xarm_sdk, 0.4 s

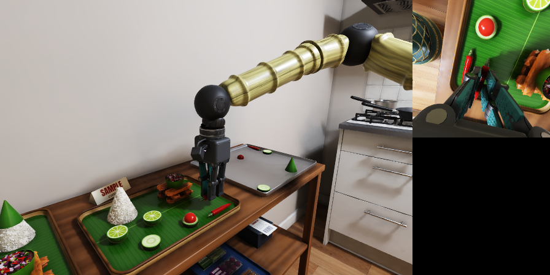R 755 -116 902, 0 -1 -100, 96 -28 0, 13. Camera 490 369 1195, 49 -83 -26, -86 -50 0
arm.set_servo_cartesian([755.2, -116.3, 902.3, 179.9, 0.4, 73.5])
arm.set_gripper_position(97)

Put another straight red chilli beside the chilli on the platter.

arm.set_servo_cartesian([755.4, -110.3, 874.8, 179.9, 0.3, 73.5])
arm.set_gripper_position(78)
